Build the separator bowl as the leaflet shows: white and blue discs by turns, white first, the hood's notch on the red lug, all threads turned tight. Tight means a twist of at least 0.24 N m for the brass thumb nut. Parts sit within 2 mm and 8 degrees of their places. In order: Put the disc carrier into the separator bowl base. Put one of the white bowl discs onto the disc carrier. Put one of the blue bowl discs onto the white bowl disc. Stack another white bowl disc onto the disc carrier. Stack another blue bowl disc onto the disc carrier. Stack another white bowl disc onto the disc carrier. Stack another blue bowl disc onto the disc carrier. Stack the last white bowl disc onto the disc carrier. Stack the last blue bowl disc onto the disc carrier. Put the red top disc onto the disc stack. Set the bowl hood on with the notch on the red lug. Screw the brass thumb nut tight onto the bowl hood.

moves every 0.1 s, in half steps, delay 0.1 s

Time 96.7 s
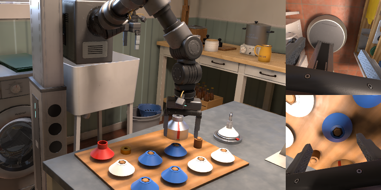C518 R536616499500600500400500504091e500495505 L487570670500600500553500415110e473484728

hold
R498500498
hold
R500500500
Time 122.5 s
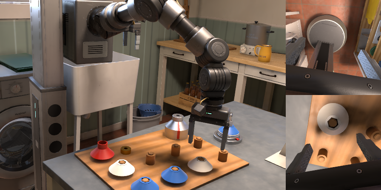C518 R554615480500600500407500537091e509506505 L487570670500600500553500415110e473484728

R484524473
R493514489
hold
hold
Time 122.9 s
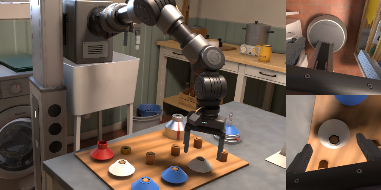C518 R552618476500600500407500537091e509508504 L487570670500600500553500415110e473484728

hold
R500516500
R500534500
R500542502
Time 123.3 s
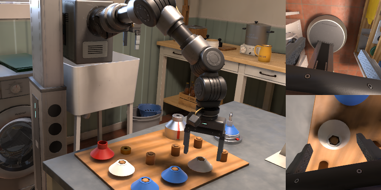C518 R552621476500600500407500537091e510511504 L487570670500600500553500415110e473484728

R500538500
R498530500
R498520500
hold
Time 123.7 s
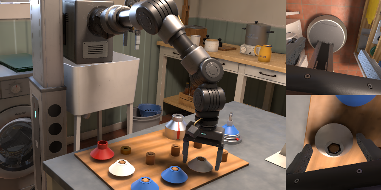C518 R552628476500600500407500537091e511515504 L487570670500600500553500415110e473484728

hold
hold
R500500500500500500481
hold
hold
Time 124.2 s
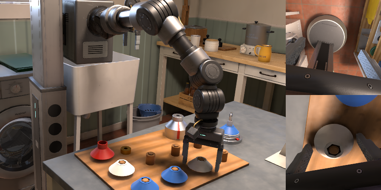C518 R552628476500600500407500537080e511516504 L487570670500600500553500415110e473484728

hold
R500484502
R503460503500500500493
R510442518500502500504
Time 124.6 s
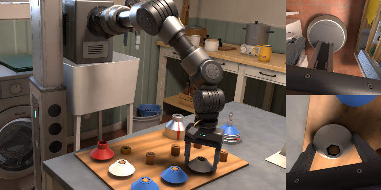C518 R553626476500600500407500537077e510513504 L487570670500600500553500415110e473484728

R522442542
R536450568500502500500
R545462582500502500500
R551470591
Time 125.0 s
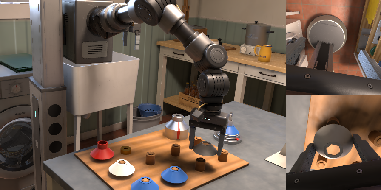C518 R558615486500600499408501539077e510507505 L487570670500600500553500415110e473484728

R554472592502502500500
R554472592502504500500
R552474593
R552474593500502502500
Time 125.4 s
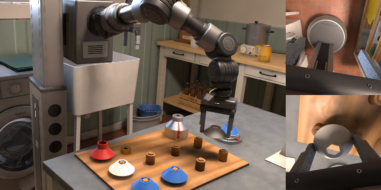C518 R569609505501600500409501541077e515509508 L487570670500600500553500415110e473484728

R551476591500502502500
R550476583500502500500
R544478576500502498500e543528525
R540478569e541482538
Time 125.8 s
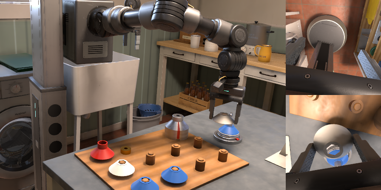C518 R579604523500600500409500542077e524516512 L487570670500600500553500415110e473484728

R541480571502502500500e547454553
R544482578502502500500
R539496571
R528512551502502500500
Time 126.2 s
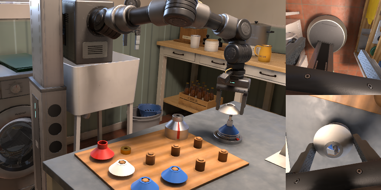C518 R588601537500600499410500544077e534508523 L487570670500600500553500415110e473484728

R514518527
R506510509
hold
hold
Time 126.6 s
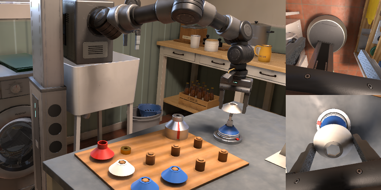C518 R591604542500600500410500545077e537508526 L487570670500600500553500415110e473484728

hold
R498522502
R498546500
R500562500
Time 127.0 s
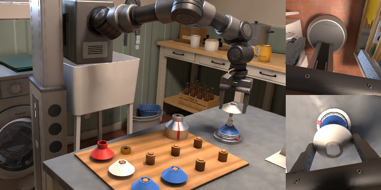C518 R590606542500600500410500545077e538510527 L487570670500600500553500415110e473484728

R502562500
R500550500
R500534500
R500522502
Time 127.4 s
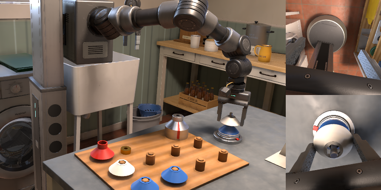C518 R591618542500600500410500545077e540515528 L487570670500600500553500415110e473484728

R500520502
R498522500
R500524500
R500516500
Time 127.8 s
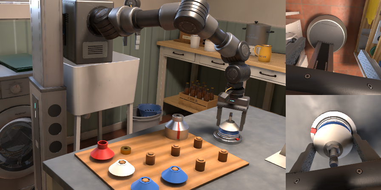C518 R591623542500600500410500545077e542517529 L487570670500600500553500415110e473484728

hold
hold
R500498500500498500511
hold
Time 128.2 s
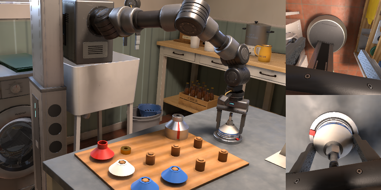C518 R591624542500600500410500544077e542517530 L487570670500600500553500415110e473484728

R500500500500500500500
R498500500
R498494500
R500468500
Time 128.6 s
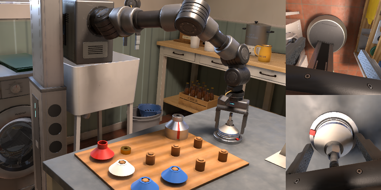C518 R591624542500600500410500544088e542517529 L487570670500600500553500415110e473484728

R500440500
R498420500
R495416495
R479424470
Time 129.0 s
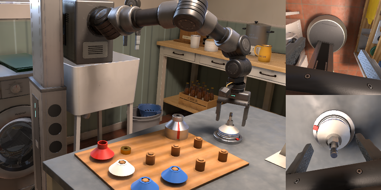C518 R591612542500600500410500544088e537511526 L487570670500600500553500415110e473484728

R461442443498500500503
R451474429
R449498428e444516445
R447510430e451484464
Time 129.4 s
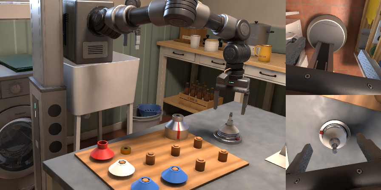C518 R583602531501600500410500544091e526512514 L487570670500600500553500415110e473484728

R444512424e446460471
R436512416
R430514407
R425518396
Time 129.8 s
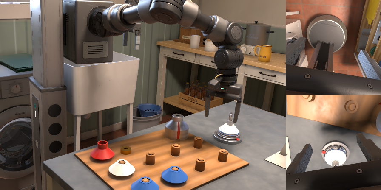C518 R571604516500600500410500544091e515505509 L487570671500600500553500415110e473484728

R422520391
R422518391
R420516391500502500500
R420516393
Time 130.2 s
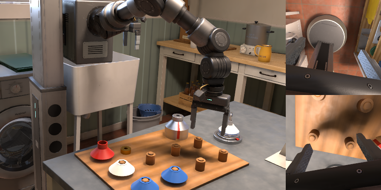C518 R556609494500600500410500544091e505500505 L487570670500600500553500415110e473484728

R423518394
R424518392
R431518403
R440518417
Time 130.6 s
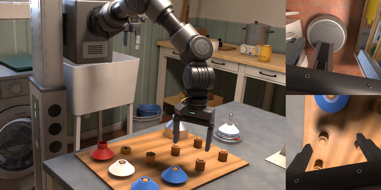C518 R540612471500600500410500544091e499501502 L487570670500600500553500415110e473484728

R453522437
R468526458
R483522477
hold
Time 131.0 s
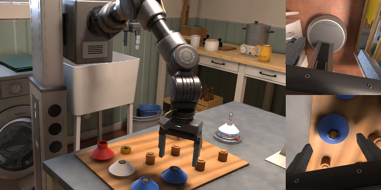C518 R531617460500600500410500544091e497506500 L487570670500600500553500415110e473484728

hold
hold
hold
R500518500
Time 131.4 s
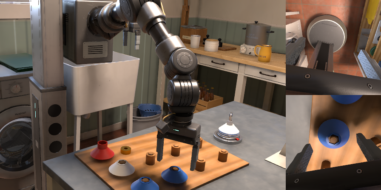C518 R530618459500600500410500544091e497507500 L487570670500600500553500415110e473484728

R502536500
R502544500
R502538500
R500528502
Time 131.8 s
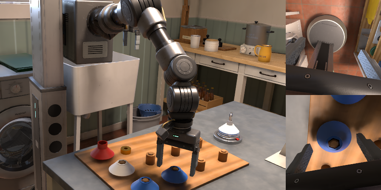C518 R531625459500600500410500544091e499512499 L487570670500600500553500415110e473484728

R498518500500500500481
R498508500
hold
hold
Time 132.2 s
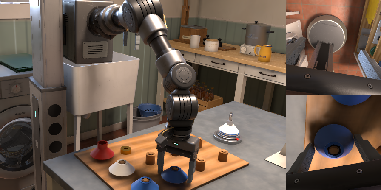C518 R531628459500600500410500544077e500514499 L487570670500600500553500415110e473484728

R500496500
R503474503500500500493
R506450509500500500504
R522440532500498500500
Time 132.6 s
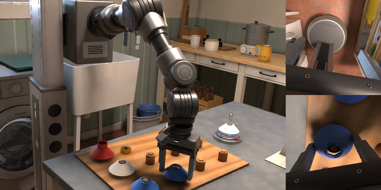C518 R531623460500600500410500544077e499510499 L487570670500600500553500415110e473484728

R540446561
R561460587500496500500
R569470597
R575476606
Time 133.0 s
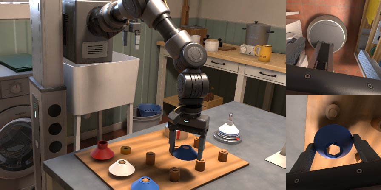C518 R542614476500600500409501542077e501502503 L487570670500600500553500415110e473484728

R575476604500498502500
R575478606500496500500
R573478606502496500500
R573478605502496500500
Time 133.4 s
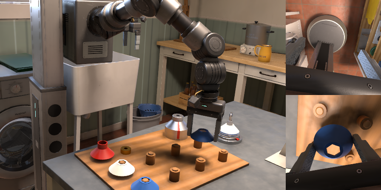C518 R558610497500600500409500541077e507502506 L487570670500600500553500415110e473484728

R575476604
R572478603500498500500
R569480597500498500500
R560482585500496500500
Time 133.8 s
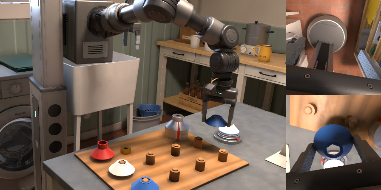C518 R573605518500600500408500539077e518509509 L487570670500600500553500415110e473484728

R551484571
R545486562e543516529
R544486560e545474545
R550488569502498498500e553454562
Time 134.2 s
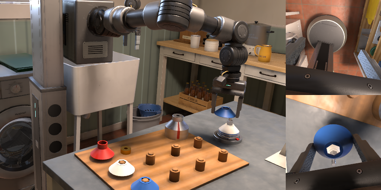C518 R583602531500600499408500538077e528512516 L487570670500600500553500415110e473484728

R546494569502496500500
R535506556502496500500
R522514534
R511510512
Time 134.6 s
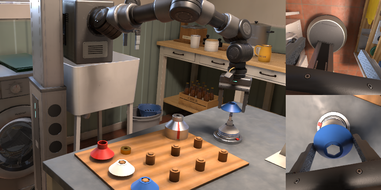C518 R590603542499600500407500537077e536507526 L487570671500600500553500415110e473484728

hold
hold
hold
hold
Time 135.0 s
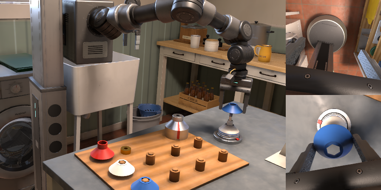C518 R591603542500600500407500537077e537507527 L487570670500600500553500415110e473484728

R500520500
R498542500
R498560500
R500562502
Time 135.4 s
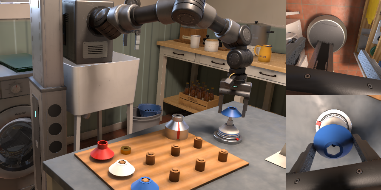C518 R591611542500600500407500537077e538510528 L487570670500600500553500415110e473484728

R500552500
R500536500
R500524500
R498518500
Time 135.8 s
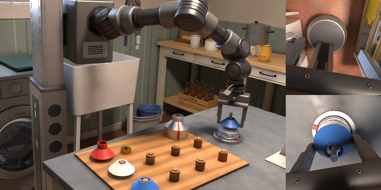C518 R591620542500600500407500537077e541514529 L487570670500600500553500415110e473484728

R500518500
R500520500
R500514500
hold
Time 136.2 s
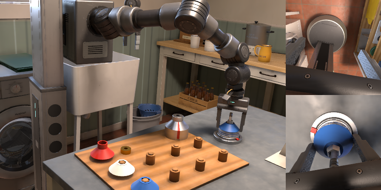C518 R591623542500600500407500537077e542516530 L487570670500600500553500415110e473484728

hold
R500498500500500500511
hold
hold
hold
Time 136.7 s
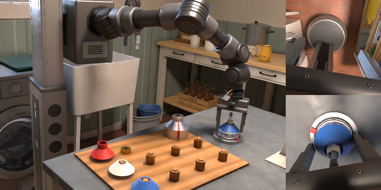C518 R591623542500600500407500537088e542516530 L487570670500600500553500415110e473484728

R498494500
R498468500
R498438500
R498416498
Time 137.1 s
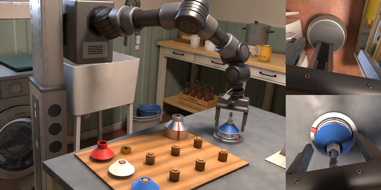C518 R591619542500600500407500537088e540513528 L487570670500600500553500415110e473484728

R490412492
R475436479e462492459
R460464466
R450482458
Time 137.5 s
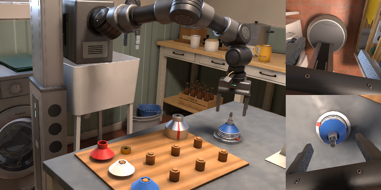C518 R587604540500600500407500537088e532511520 L487570671500600500553500415110e473484728

R447488457498500500503e450518450
R446498459e453492464
R446504461e455472473
R446506459e457458481
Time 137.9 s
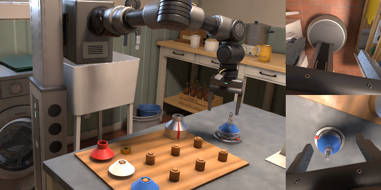C518 R577603531501600500407501536091e521511511 L487570670500600500553500415110e473484728

R438508453e454446486
R417512433e441440485
R400512420e426438482
R388514413
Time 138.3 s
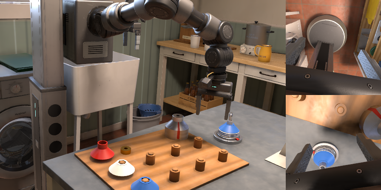C518 R562605520500600499407501536091e509499508 L487570670500600500553500415110e473484728

R388512413
R390514414
R390514414500502502500
R390516414
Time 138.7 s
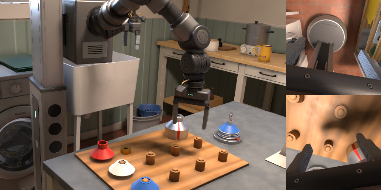C518 R540608502501600500407501536091e494491505 L487570670500600500553500415110e473484728

R390514412
R390514412500500500500
R390514414
R390514414
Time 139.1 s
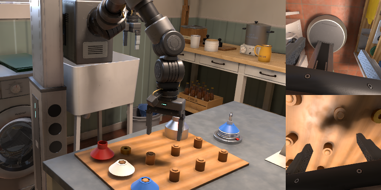C518 R517611484500600500407500537091e482490503 L487570670500600500553500415110e473484728

R398514421
R408516430
R428520443
R450524460
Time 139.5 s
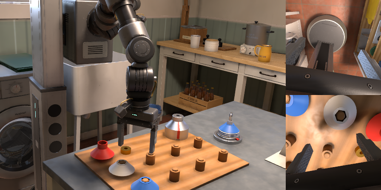C518 R497614469500600500407500537091e473493500 L487570670500600500553500415110e473484728

R470522478e478526486
R488514491e484516491
Re493506497
hold
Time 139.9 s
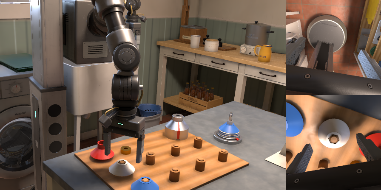C518 R492618464500600500407500537091e470497498 L487570670500600500553500415110e473484728

hold
R500516500
R500534500
R500542500
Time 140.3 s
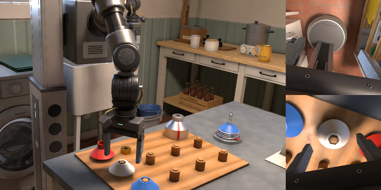C518 R491620465500600500407500537091e471499497 L487570670500600500553500415110e473484728

R502538500
R500528500
R498520500500500500481
hold
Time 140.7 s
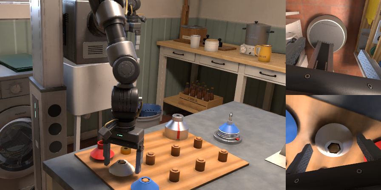C518 R492627464500600500407500537091e472505496 L487570670500600500553500415110e473484728

R500502500
hold
hold
hold
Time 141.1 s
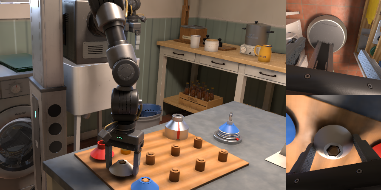C518 R492628464500600500407500537077e472505495 L487570670500600500553500415110e473484728

R500494502500500500494
R503472503
R510448510
R536440531500502500500
R566448555500506500500
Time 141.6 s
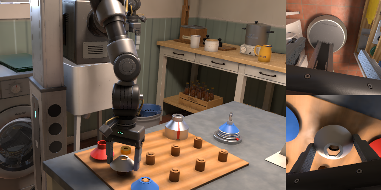C518 R493621466500600500407500537077e472497498 L487570670500600500553500415110e473484728

R590464572500506500500
R602478579500506500500
R607482584502506500500
R610480586502506500500
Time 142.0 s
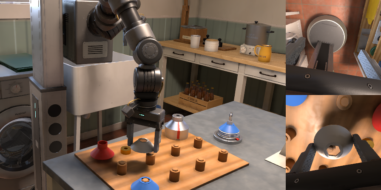C518 R512614481500600499409500541077e481492501 L487570670500600500553500415110e473484728

R607480584500506500500
R608480588500506500500e557516508
R608482588500506500500
R610482586500506500500
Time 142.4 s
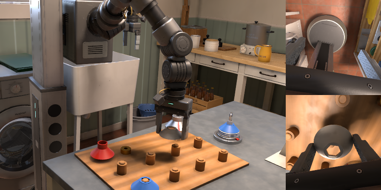C518 R535610498500600500411500545077e493495503 L487570670500600500553500415110e473484728

R607482584500506500500
R610480586500506500500
R610480588500506500500
R605480585500506498500
